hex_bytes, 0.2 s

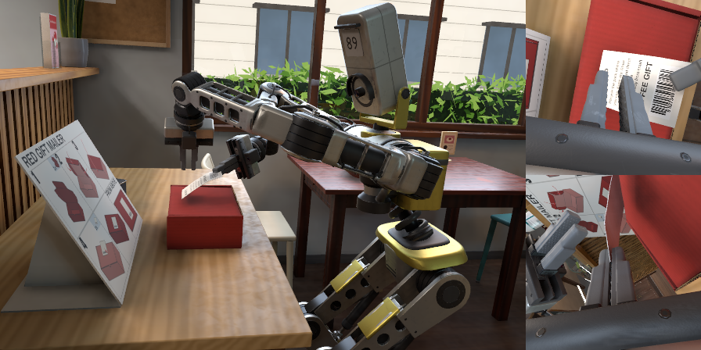R -98 276 1103, -61 26 -75, 33 94 6, 0. L -169 253 1067, -7 91 42, 99 0 16, 13. Base. Camera 424, 1 25 97, 100 -5 0

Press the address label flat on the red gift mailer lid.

81086B82F800800800FF97F8800812800800800E1E800800800
